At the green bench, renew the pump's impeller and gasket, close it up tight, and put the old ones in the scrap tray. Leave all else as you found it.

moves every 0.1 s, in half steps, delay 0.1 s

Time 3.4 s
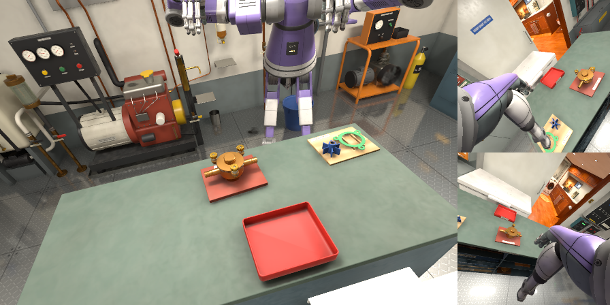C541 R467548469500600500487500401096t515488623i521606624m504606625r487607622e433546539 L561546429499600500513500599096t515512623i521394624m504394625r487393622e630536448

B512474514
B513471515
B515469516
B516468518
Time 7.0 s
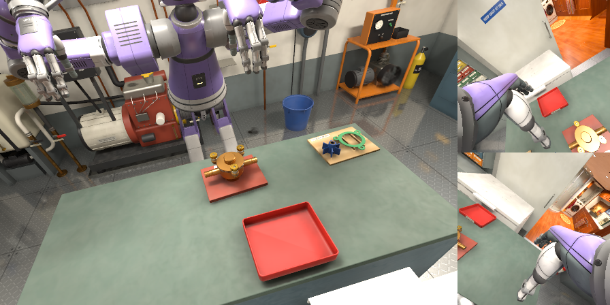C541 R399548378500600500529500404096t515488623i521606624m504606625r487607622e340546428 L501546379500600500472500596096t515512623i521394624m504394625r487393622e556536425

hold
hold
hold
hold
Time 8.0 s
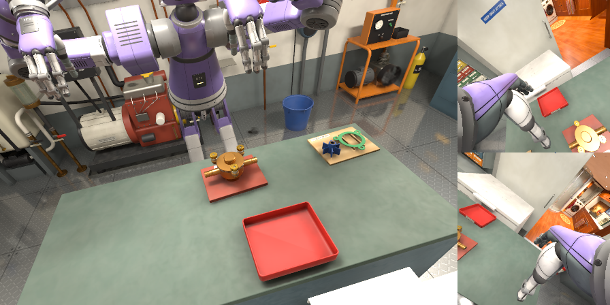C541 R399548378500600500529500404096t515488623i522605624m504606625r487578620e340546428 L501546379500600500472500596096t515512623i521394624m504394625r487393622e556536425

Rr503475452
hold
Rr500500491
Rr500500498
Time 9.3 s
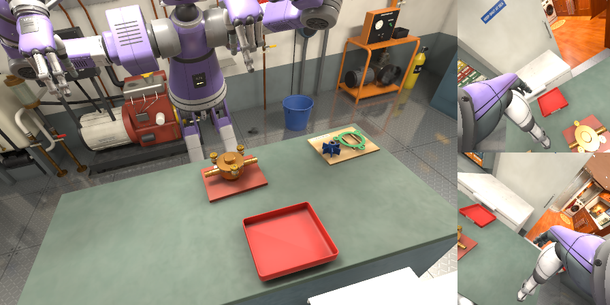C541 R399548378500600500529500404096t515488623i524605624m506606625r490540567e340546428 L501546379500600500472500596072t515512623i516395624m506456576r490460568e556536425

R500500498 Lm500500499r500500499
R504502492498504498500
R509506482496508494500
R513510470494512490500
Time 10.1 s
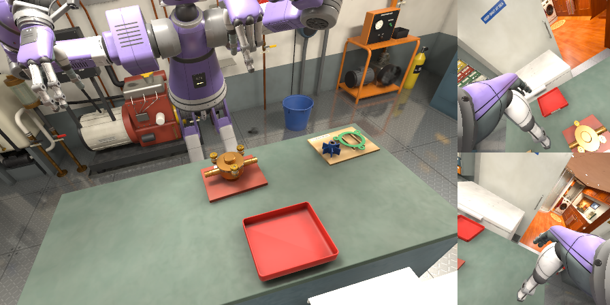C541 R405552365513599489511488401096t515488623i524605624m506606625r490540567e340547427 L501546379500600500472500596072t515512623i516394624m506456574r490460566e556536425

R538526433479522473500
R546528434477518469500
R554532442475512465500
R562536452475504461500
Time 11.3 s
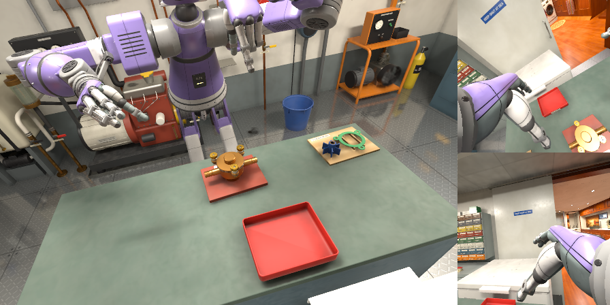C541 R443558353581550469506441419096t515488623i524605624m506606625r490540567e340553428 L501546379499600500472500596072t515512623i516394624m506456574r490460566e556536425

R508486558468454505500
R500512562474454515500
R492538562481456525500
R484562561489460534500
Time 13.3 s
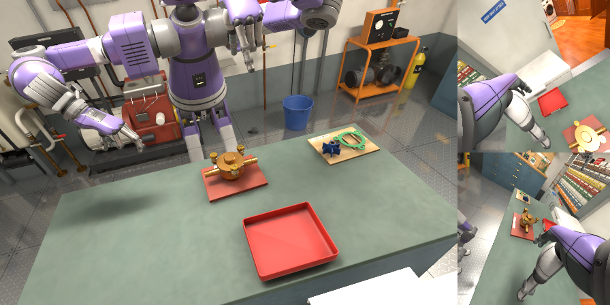C541 R409601380500600500599500487096t515488623i524605624m506606625r490540567e337552436 L501546379499600500472500596072t515512623i516394624m506456574r490460566e556536425

hold
hold
hold
Re500510498
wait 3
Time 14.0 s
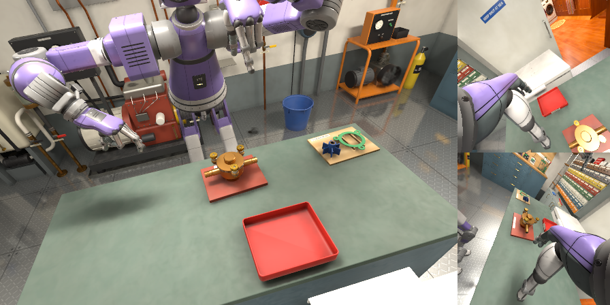C541 R409601379500600500599500487096t515488623i524605624m506606625r490540567e337553436 L501546379499600500472500596072t515512623i516394624m506456574r490460566e556536425

hold
hold
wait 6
Re512602496 Le500500500
Re514620496
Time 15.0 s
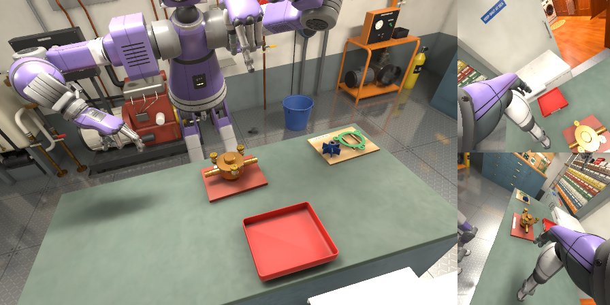C541 R408601380500600500599500486096t515488623i524605624m506606625r490540567e337553436 L501546379499600500472500596072t515512623i516394624m506456574r490460566e556536425

Re520624487
R516506499500496500500e527630477
R522510497e535628467
Re541620461
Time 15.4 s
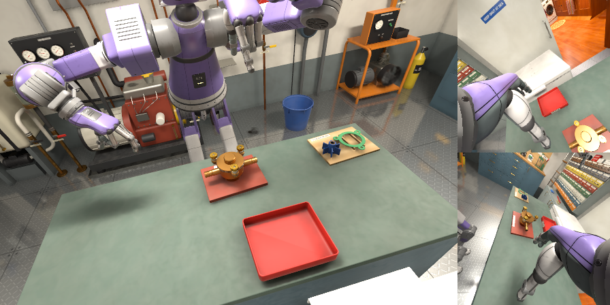C541 R406600380500600500599500483096t515488623i524605624m506606625r490540567e338568438 L501546379500600500472500596072t515512623i516394624m506456574r490460566e556535425

R526502495t500503501i500494501m500497500e543604461 L502502500t500497501i500503501
R526500499500494500500t500508501i500488501m500491500e529556469 L504508502500504500500t500491502i500508502
R530502503500492500500t500512501i500486501m500488500e509506480 L510518502500510500500t500489501i500511501e523502521
R548508508500488500500t500512500i500488500m500488500 L522536505500518500500t500488501i500512500e541506541
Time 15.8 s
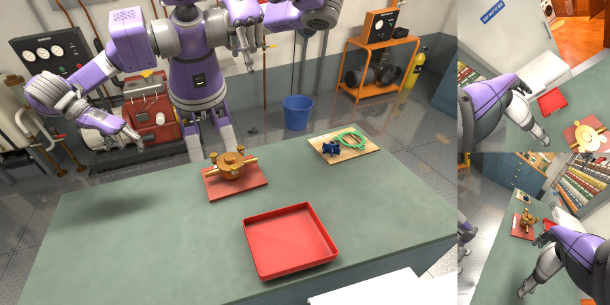C541 R411601380500600500599500489085t515496624i524594626m506598625r490540567e344581432 L502548379500600500475500597060t515504625i516403626m506456574r490460566e558536427

R571510514500484498500t500511500i500489500m500488500 L532550507500524500500t500491498i500511494e556516556
R583514517500482498500t500512500i500489500m500488500e514478447 L538564509500528502500t500491492i500512486e556536558
R589516517500480500500t500514500i500489500m500488500e538520437 L540566507500532502500t500489485i501512483e552550558
R597516517500478498500t500512500i500488500m500488500e564558428 L542572507500534500500t501490484i501510488
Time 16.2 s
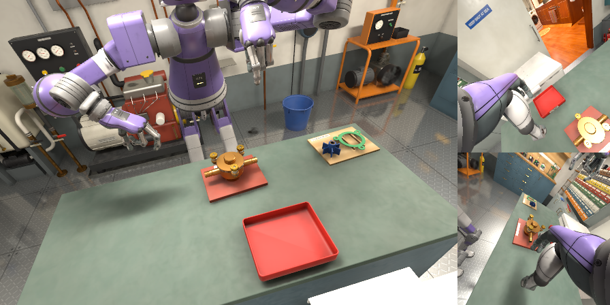C541 R425604383499600500600501500060t515508624i524582626m506585625r490540567e345576425 L509559381500600500492500600041t516493621i516418616m506456574r490460566e567540435

R601514517498476498500t500511500i500489500m500488500 L544572509500534500500t501490489i501510495
R605518518500476500500t500510500i500494500m500490500 L546578510500536500500t501488495i501509499
R605516518500476500500t500503500i500497500m500495500 L546576510500536500500i500505500
R603516521500476498500t500503500m500497500 L544578509500536500500t499499499i500503499
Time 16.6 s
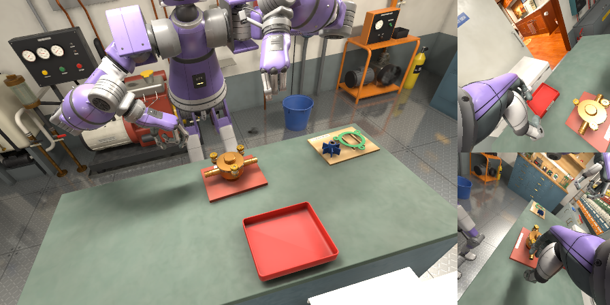C541 R446608386499600500599501517034t515522624i524570626m506571625r490540567e361589409 L518574382500600500517500598021t517479607i517430608m506456574r490460566e576552449

R603516521500476498500i500498500 L544576509500536502500t500493497i501510496m500500498r500500498
R603518521500476500500t501511498i499494498m500494498r500500498 L544576509500536502500t500501500i500501500m501500500r499500500
R603518519500476500500t500501500i500499500m500499500r500500499 L546578508500536500500t501498500m500500501r500500501
R601518519500478498500t499500500i500502500m500501500 L544576509500536500500r500500501
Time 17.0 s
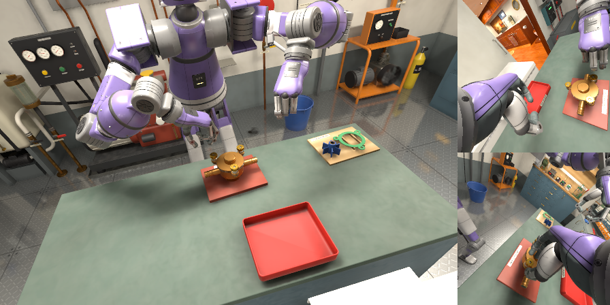C541 R471612391499600500593501536023t516528624i523566625m506567624r490540565e388598396 L529593384499600500545500589015t517475606i517433607m507457574r490460566e581561465

R601518519500476498500t499496501r500500501 L544576509500536500500
R591518517498478498500 L546576508500536500500
R574518513498482498500 L544576509498534500500
R550514510500488500500 L534572507498530498500
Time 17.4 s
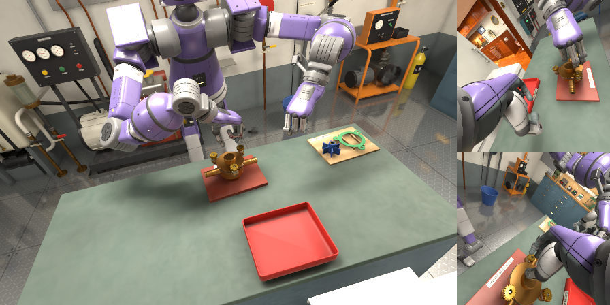C541 R490616394499600500586501550030t515524624i524570625m506569625r490540566e407599392 L538609386499600500567500575016t517475606i517432607m506456575r490460566e582566471

R530510507500494500500 L526566505500524498500
R512506502 L514548504500514500500
L508534502500506500500
L502516502
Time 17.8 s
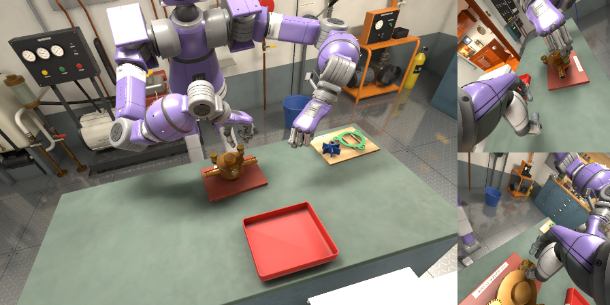C541 R494617395499600500585501553030t515524625i524570625m506569625r490540566e411600392 L542619387499600500575500566016t517475606i517432607m506456575r490460566e581569471

hold
hold
hold
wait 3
R500504502
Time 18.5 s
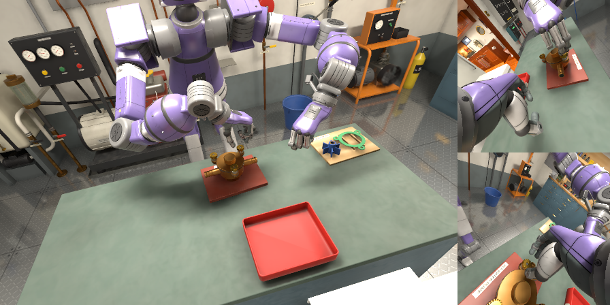C541 R494617395499600500585501553030t515524625i524570625m506569625r490540566e411600392 L542621387500600500575500566016t517475606i517432607m506456575r490460566e581569472

R500508502500498500500
R500518502
R500526500
R500526500
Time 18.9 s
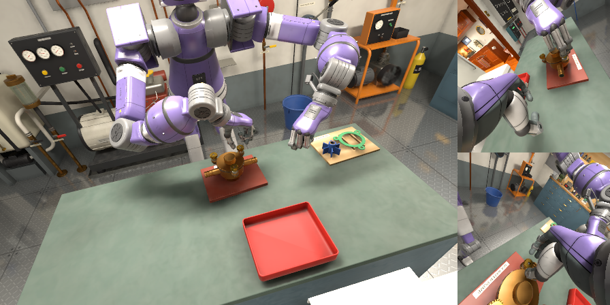C541 R494620395499600500584501554030t515524625i524570625m506569625r490540566e410600393 L542621387500600500575500566016t517475606i517432607m506456575r490460566e581569472

R500518500
R500510502
R500504500
hold
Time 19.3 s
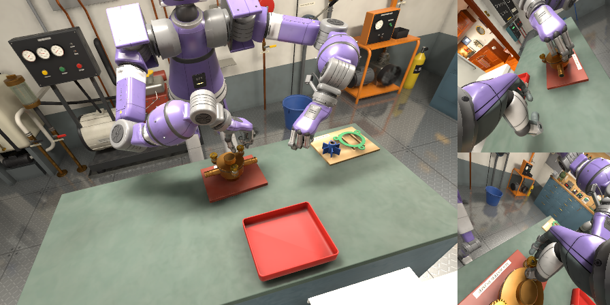C541 R494623396499600500585501553030t515524625i524570625m506569625r490540566e409602394 L542621387500600500575500566016t517475606i517432607m506456575r490460566e581569472

hold
Rt500504500i500498500m500498500
Rt500506500i500495500m500495500
R502500500500498500500t500506500
Rt500505500i500495500m500495500
Rt500504500i500495500m500495500
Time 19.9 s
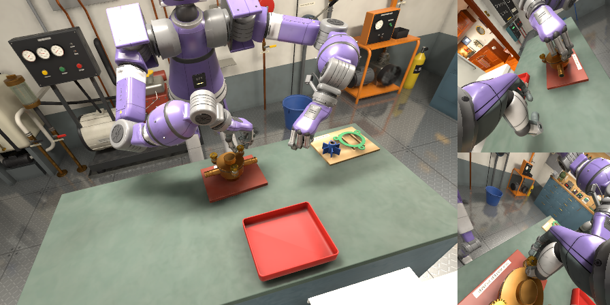C541 R494623395499600500584501554021t515529625i524566625m506566625r490540566e410602394 L542621387500600500575500566016t517475606i517432607m506456575r490460566e581569472

R500500500500498500500t500499500i500497500m500495500
Rt500504499m500499500
Rt501513496i499495498m500496498r500500498
R498500500t502521493i498491497m500493496r500500497
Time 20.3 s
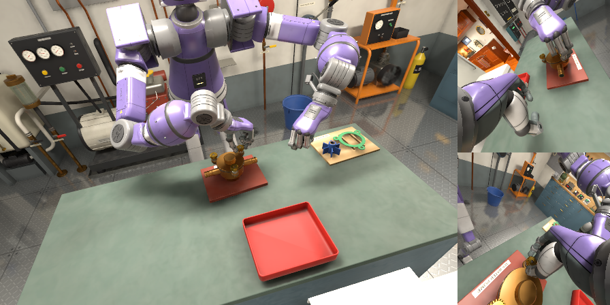C541 R494623395499600500584501555019t515529625i524564626m506562626r490540566e410602394 L542621387500600500575500566016t517475606i517432607m506456575r490460566e581569472

R498500500500498500500t502517495i499493498m500494497
Ri499492497m500493497r500500497
R500500502500494500500r500500497
R500500502500476500500t502516495i498491497
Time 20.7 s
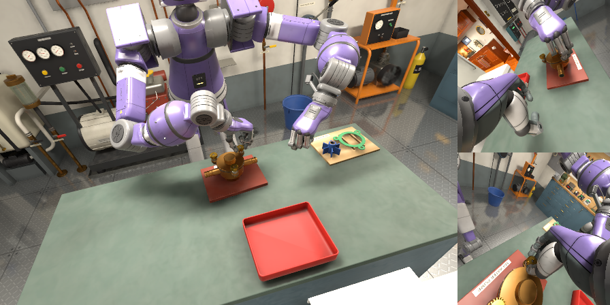C541 R494623395499600500583501556016t515532624i524563625m506562625r490540563e410602394 L542621387500600500575500566016t517475606i517432607m506456575r490460566e581569472

R500500500500458500500t502517495r500500497
R500500500500448500500t502518494m500492497
R500498502500446500500t501519494i498491498r500501497
R500500502500446500500i498490497m500491496
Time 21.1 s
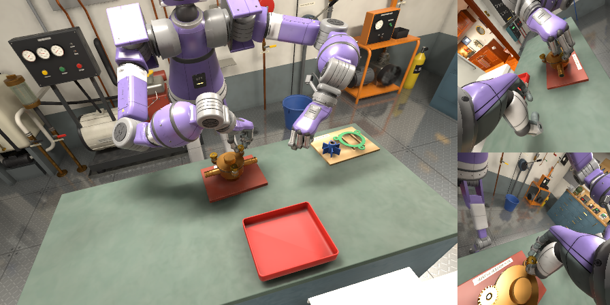C541 R494623395500600500562500578016t516532624i524563625m506562625r490540559e416598391 L542621387500600500575500566016t517475606i517432607m506456575r490460566e581569472

R500500502500442500500t501520493r500501498e541466483
R500500502500424500500t501521492r500501498e547436468 L500500500
R500500502500404502500i499490497e559406460
R500500502500392502500t501522492r500501499e573392466
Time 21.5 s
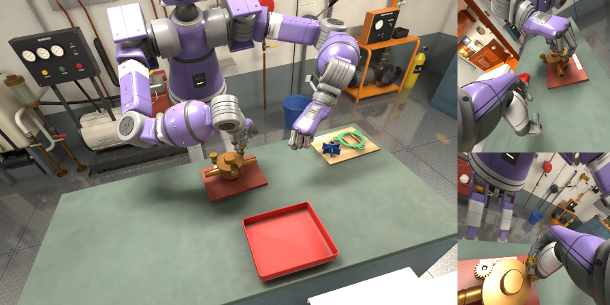C541 R494623395500600500526500597015t515531624i523562625m506562625r490541557e423591388 L542621387500600500575500566016t517475606i517432607m506456575r490460566e581569472

R500500502500390500500r499501500e577394481
R498500502500394500500e576398495
R498500500500392500500e572422510
R498500500500392502500
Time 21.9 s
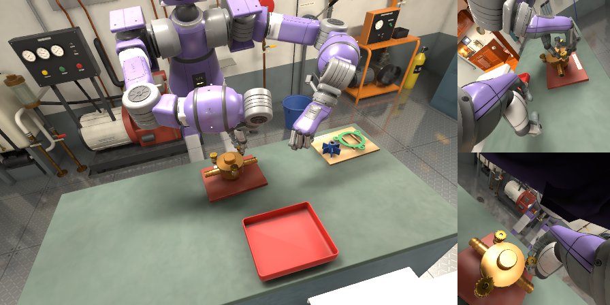C541 R495623395501600500442501581015t515531624i524562625m506562625r489543556e443565384 L542621387500600500575500566016t517475606i517432607m506456575r490460566e581569472

R498500500498390500500
R498500500498390500500
R496500500500392500500
R496500500500390502500
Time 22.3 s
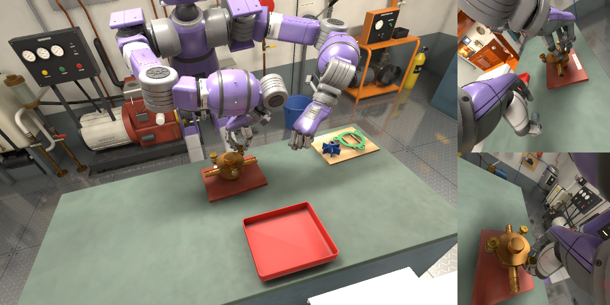C541 R495623395501600500403501525015t515531624i524562625m506562624r489543556e449562386 L542621387500600500575500566016t517475606i517432607m506456575r490460566e581569472

R498500498498392500500e496486496
R498500498498392500500e484498491
R498500498500390500500e467508483
R498500498500394500500e459500479
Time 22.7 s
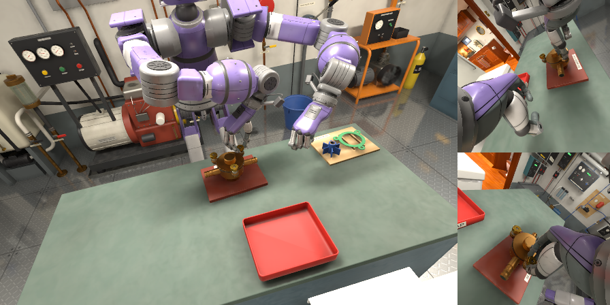C541 R494623396500600500420500440015t515531624i524562625m506561624r489543556e448559385 L542621387500600500575500566016t517475606i517432607m506456575r490460566e581569472

R498500498500390498500
R498500498500390498500
R498500498500390498500
R500500498500392498500
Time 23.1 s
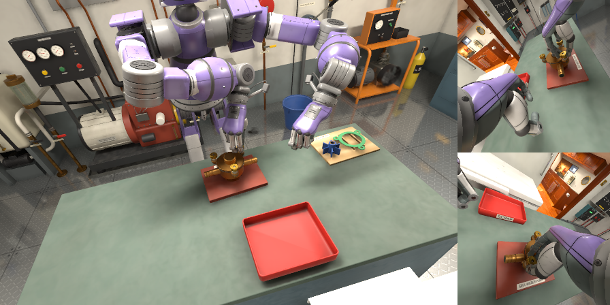C541 R494623396500600500477500403015t515531624i524562625m506561624r489543556e440554381 L542621387500600500575500566016t517475606i517432607m506456575r490460566e581569472

R500500498500392498500
R500500500502390500500
R500500500502390500500
R500502500502390498500e412462499
